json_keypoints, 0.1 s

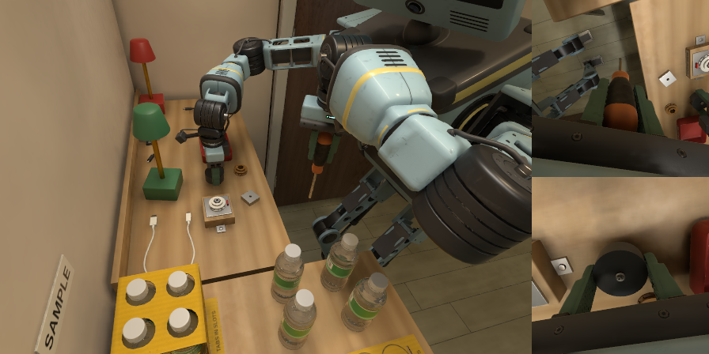R 532 -166 30, 0 0 -100, -9 -100 0, 57. L 344 79 252, 0 0 -100, 83 -55 0, 29. Base. Camera 651 497 631, -30 -68 -67, -94 34 7
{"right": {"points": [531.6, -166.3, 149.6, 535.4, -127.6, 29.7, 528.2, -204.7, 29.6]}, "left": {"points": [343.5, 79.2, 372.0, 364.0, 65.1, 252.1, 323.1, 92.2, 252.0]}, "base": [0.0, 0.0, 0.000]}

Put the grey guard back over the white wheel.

{"right": {"points": [535.1, -150.9, 180.6, 538.0, -115.3, 60.6, 530.7, -186.4, 60.7]}, "left": {"points": [343.4, 79.3, 372.3, 351.8, 73.2, 252.3, 335.1, 84.3, 252.2]}, "base": [0.1, 0.1, 0.000]}
